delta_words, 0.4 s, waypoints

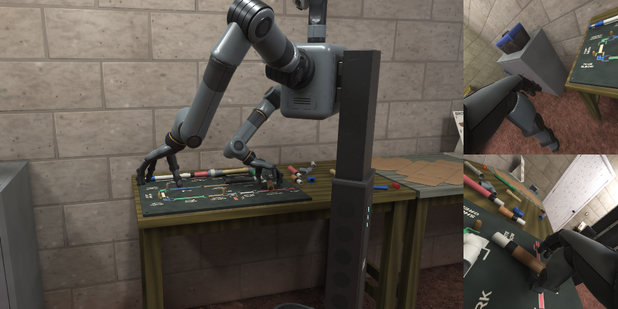R 166 507 1612, 25 97 -1, 97 -25 -1, 53, tips 18 13 123, 27 82 124, 6 82 125, -13 40 66. L -217 362 1172, 0 100 0, 94 0 -35, 96, tips 17 13 122, 29 -106 123, 6 -107 125, -18 -107 121. Base. Camera 543, 0 23 97, 100 0 0

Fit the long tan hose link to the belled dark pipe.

R left 1 up 16 away 8 tipleft 1 open 16t499484500i500500500m500500500r500500500 L left 1 away 1 tipaway 0 B500500500
